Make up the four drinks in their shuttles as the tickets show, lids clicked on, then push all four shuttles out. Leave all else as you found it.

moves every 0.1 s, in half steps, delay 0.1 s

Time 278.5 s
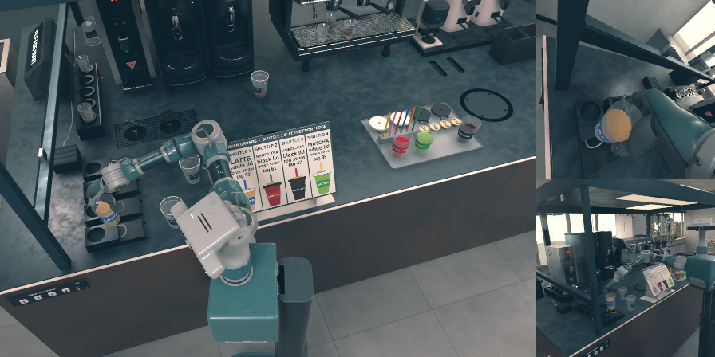C550 R347810478500600500411500545071t514505624i524592626m506590626r490543555l478542551e445741492

R438510466t502519500
R433514466e429492467
R452528475e439496468
R474542484499500502500
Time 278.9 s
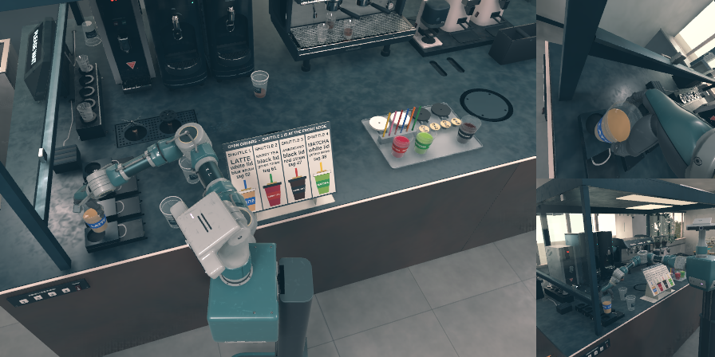C550 R335813473501600500411500545071t515505625i524592626m506590626r490543555l478542551e433740487

R492544493
R501540498
R503534499
R501528496
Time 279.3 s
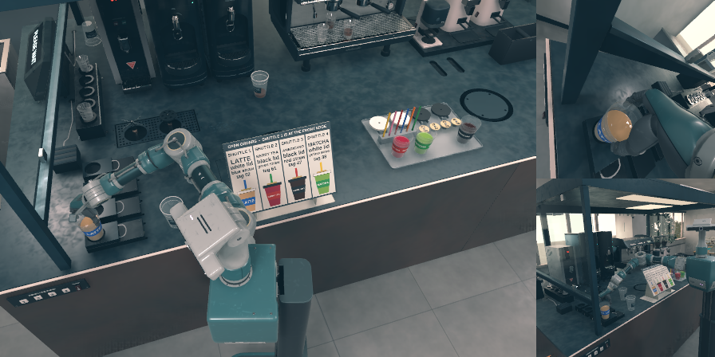C550 R331823471500600500411500545071t515505625i524592626m506590626r490543555l478542551e428742484

R501514496
R503502497
hold
hold
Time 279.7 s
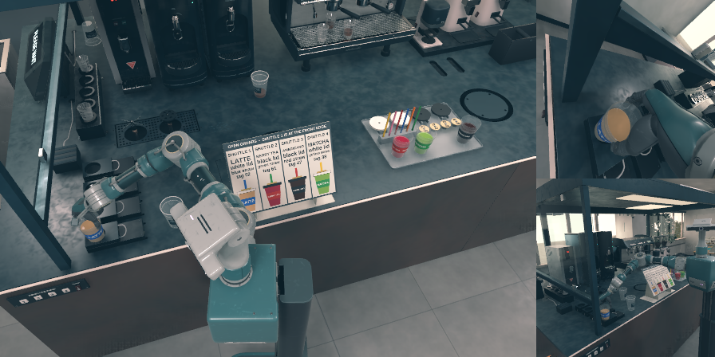C550 R331827471500600500411500545071t515505625i524592626m506590626r490543555l478542551e426744483

hold
hold
hold
hold
